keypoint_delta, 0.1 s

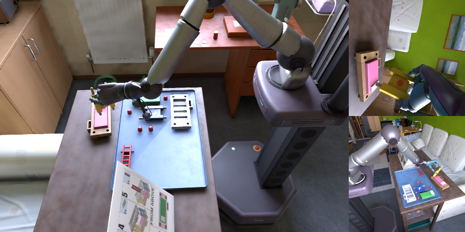R -280 697 677, -51 51 69, -83 -10 -55, 44, tips 15 11 124, 15 94 127, 6 45 63, -10 43 56, -22 42 50. Base. Camera 872, -1 77 63, 100 1 0

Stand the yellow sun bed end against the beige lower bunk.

R439505529539449530553458568t501523497i501481501m500500500r500500500l500500500 B500500500
